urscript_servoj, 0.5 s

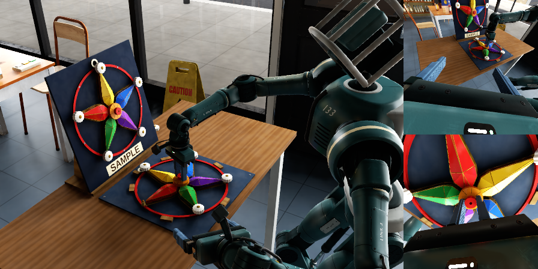R joints 79 14 -88 62 -99 84 4, 564 -75 56, 0 0 -100, 69 -72 0, 25. L joints 5 62 28 91 -59 85 -64, 437 421 289, 50 -79 -36, -87 -48 -13, 110. Torso joints 363. Base. Camera 361 1120 975, 9 -84 -53, -100 -10 -1
servoj([1.3749, 0.2409, -1.5422, 1.0736, -1.7292, 1.4632, 0.0750]) # right
rq_move(196) # right
servoj([0.0822, 1.0899, 0.4836, 1.5881, -1.0235, 1.4836, -1.1104]) # left
rq_move(0) # left
set_torso([0.363])
set_base([0.000, 0.000, 0.0000])

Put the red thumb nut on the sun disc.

servoj([1.3502, 0.2386, -1.4976, 1.0682, -1.7619, 1.4874, 1.1560]) # right
rq_move(216) # right
set_base([0.000, 0.000, -0.0001])
